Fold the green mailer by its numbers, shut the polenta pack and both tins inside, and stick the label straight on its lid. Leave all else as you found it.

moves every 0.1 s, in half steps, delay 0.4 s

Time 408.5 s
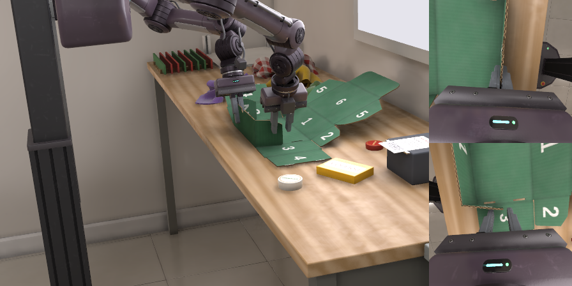C518 R534633673493593537598499520027e495532594 L508638711508593463402500479003e452567790

R452492515499498506500
R488456488500500502500 L496508503
R528422464506502497491
R567438446514504487500
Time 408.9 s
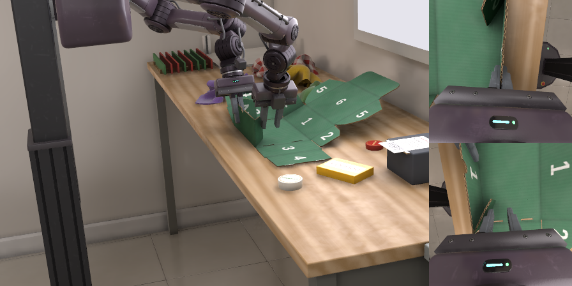C518 R526633684487593536598506521027e500534602 L508638710508593463402500479003e452567789

R597480441522504477472
R610506438525506473500
R611514440527508470500e474508470
R609520442527508472500
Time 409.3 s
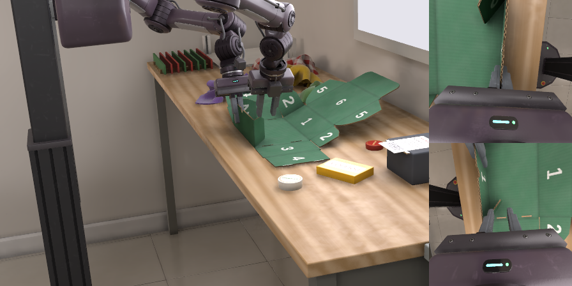C518 R529622679490591540598502520027e496529594 L508638710508593463402500480003e452567789

R606530447523508473500
R593560464517506481500
R576582483510502488500
R551574498
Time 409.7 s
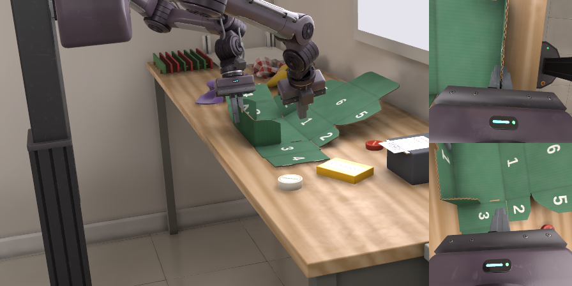C518 R551624666509583555597481514000e490531588 L508638710507593463402500480003e452567790

R527552505
R511526504
R500508502
hold
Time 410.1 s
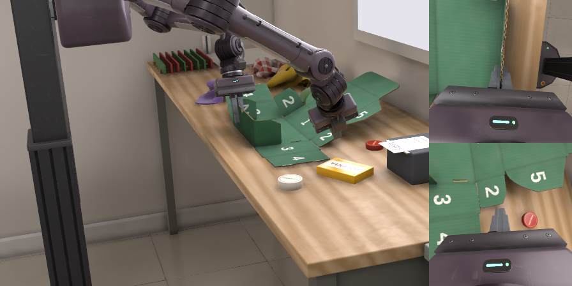C518 R570637659520575564594468509000e493540594 L508638711507593463402500480003e452567790

hold
R491496538502502500500
R483490569504500501500
R474472554505498503500
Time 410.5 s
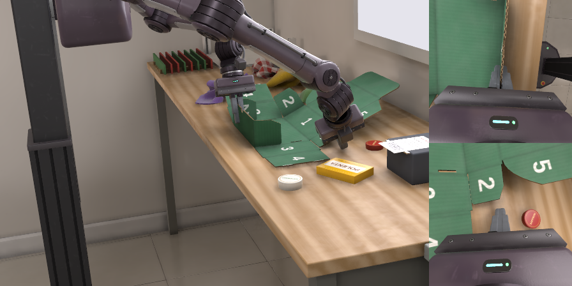C518 R572642659520575564594467508000e496545600 L508638711507593463402500480003e452567789

R463452530507496503500 L498508500500502500500
R449448532
R447452541500500500500e488474470
R454462556496502499500e500478488
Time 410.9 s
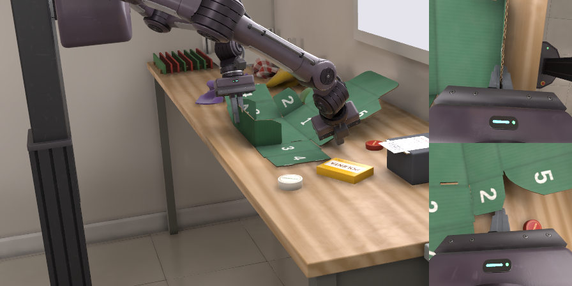C518 R571641666521574564594467507000e496545601 L508638711508593463402499479003e451567790

R462478568491502498500
R469502573491500498500
R477522570491500498500
R490536555491502498500
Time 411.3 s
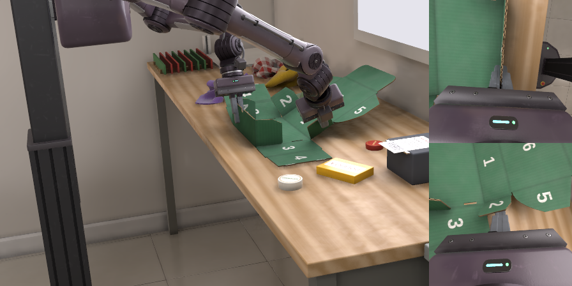C518 R561630674520573566594468507000e492540593 L508638711508593463402500479003e451567790

R501542538493502497500
R503542524
R500526512498500500518
R495476493
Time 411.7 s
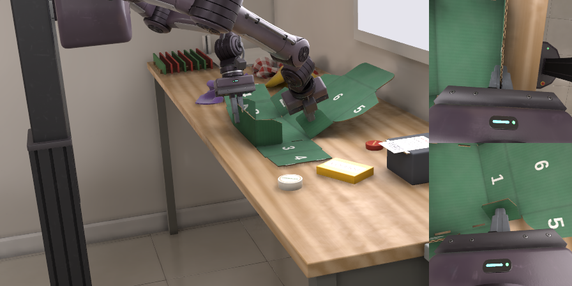C518 R556632689522577560594466509000e495540597 L508638711508593463402500479003e452568790

R488426478498500500539
R490414471493500503500e498448470
R495432473484498511540 Le506496499
R501456475475498519540
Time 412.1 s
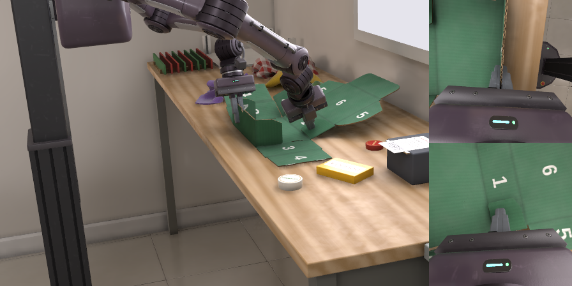C518 R556638694523578558594466509000e498545604 L508638711508593463402500479003e452568790

R506474477468496523540
R510486476464496525533
R510498476464496525529
R511528482469498520500
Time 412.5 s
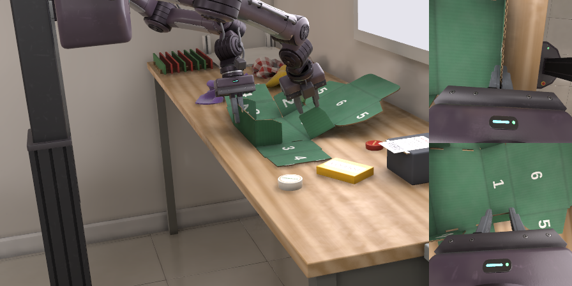C518 R555622687516586549596475513050e499533600 L508638711508593463402500479003e452567790

R508552486478498514500
R481532487489500508500
R453494487496500503490
R436474484
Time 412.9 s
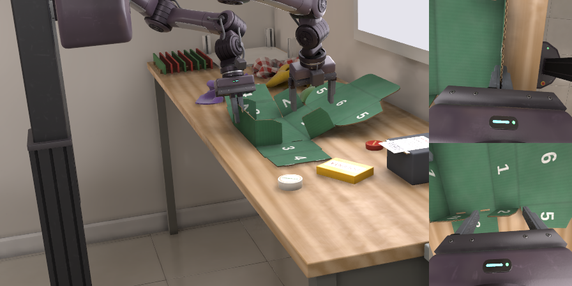C518 R557623683499596526598496519094e506529617 L508638711508593463402500479003e452567790

R431478483500500500477e484486448
R440492487
R454504493
R458512494500500500500
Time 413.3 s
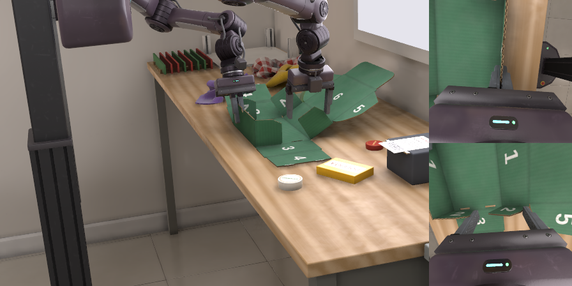C518 R551626680495597522598500520094e507530617 L508638711507593463402500479003e452567790

R460520491500500498500
R472524493
R487524496
R491526498
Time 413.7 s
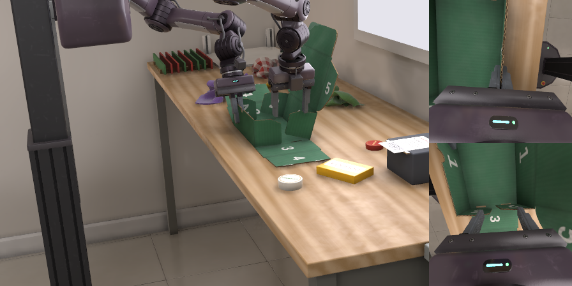C518 R540624678496597522598499519071e503528607 L508638711508593463402500480003e452567790

hold
hold
L498504500500500500525
L498500500
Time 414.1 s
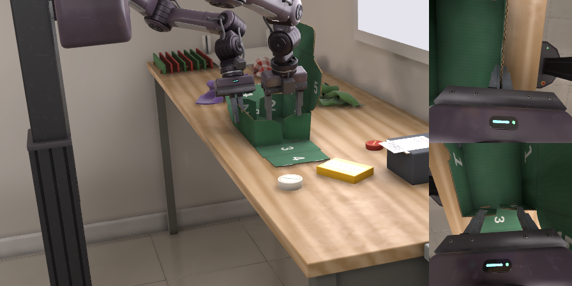C518 R536625677498597523598498519070e501529604 L508638711507593463402500480003e452567790

L498498500
L498490502
L501448504500496500500
L500410508500490498496e510458529
L493422526497470493500e479462551
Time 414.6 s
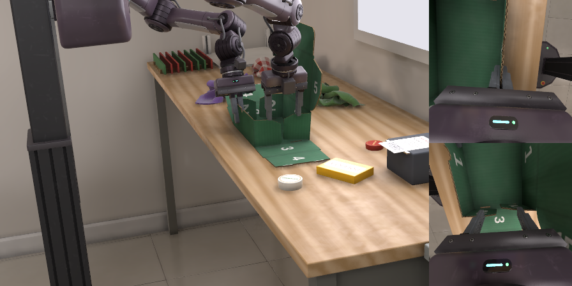C518 R536625677498597523598498520069e501529604 L508638711507593463402500480011e452567790

R491526496498500502500 L486454545491450487492e437484563
L482482552489442486500
L480498557491442485496
L482504556491442485500
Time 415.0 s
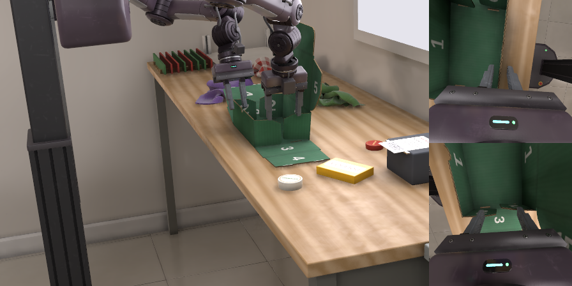C518 R536625678498597523598498520069e501529604 L507624714514592463405502469028e451561796

L484506554491440485484
L482506556491440485500
L482506556491442485500
L480504557491442485500
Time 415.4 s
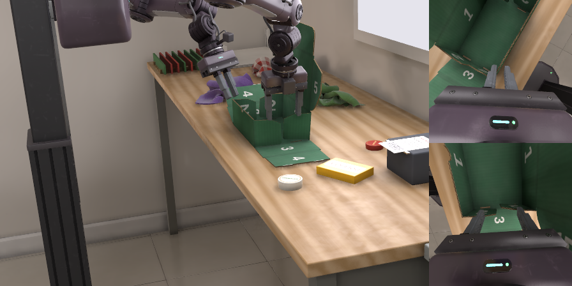C518 R536625678498597523598498520069e501529604 L504622724536587467424507435016e436560806

L481504559491442485500
L480506557491444485500
L482510556491446485500e474496501
L482530563493450487500e487508496
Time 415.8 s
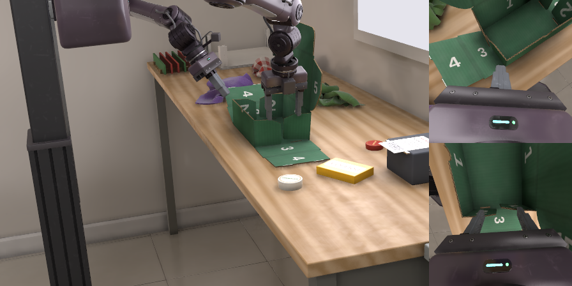C518 R536625678498597523598498520069e501529604 L500623737557580483462507408000e418558813

L479552569496456489500
L484554554497472493500
L494544532
L501526514
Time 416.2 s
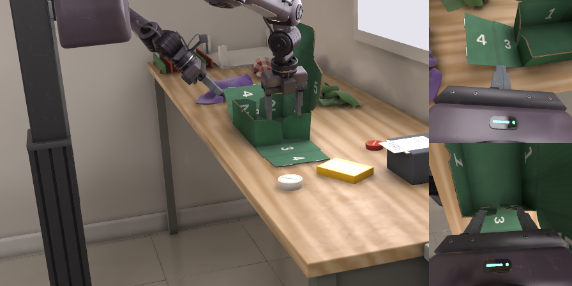C518 R536625678498597523598498520069e501529604 L495625750567574504504502400000e407555815

hold
L500500498
hold
L502498498
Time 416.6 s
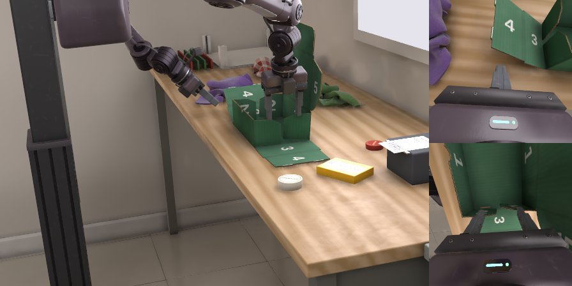C518 R536625678498597523598498520069e501529604 L492636761569571514520500402000e405557814

L523498502
L548498507502500498500
L544498508
L525498503500500500516
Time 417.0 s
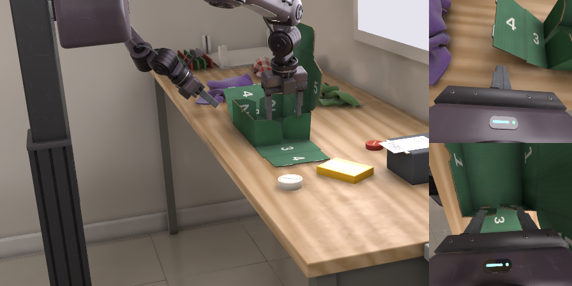C518 R536625678498597523598498520069e501529604 L492637761569571514520500402000e405557814

L510484500
L505466495500500500540
L502458489498502500500
L503456483494502501540
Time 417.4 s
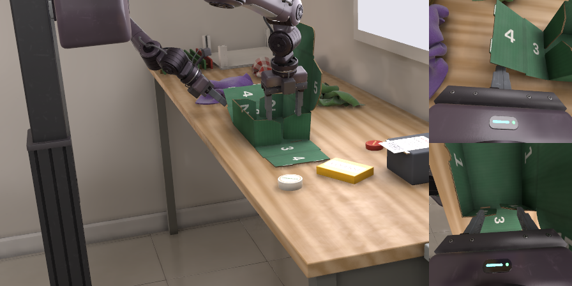C518 R536625678498597523598498520069e501529604 L500636762569571515520500402000e408559813

L506460477489504504540
R491526494498500502496 L508466470483506505540
L508476466479508508539
L509484462477508508540e515494503
